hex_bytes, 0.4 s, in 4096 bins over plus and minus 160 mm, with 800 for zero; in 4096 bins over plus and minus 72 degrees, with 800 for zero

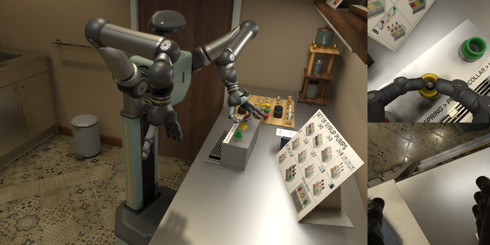R -57 492 826, 0 100 0, 58 0 82, 126, tips 0 -75 145, 23 74 147, 0 74 147, -23 74 147. L 302 599 1229, 32 79 -53, -91 9 -41, 12, tips 0 17 129, 23 -97 134, 0 -13 131, -23 -98 133. Base. Camera 1626, 2 44 90, 100 -3 0

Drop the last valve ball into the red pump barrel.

8008008008008008000008008008008008008008008008008008008007FE8027FC800800800D6980080F8018007CF7C48007C18008007BF7CE800800800
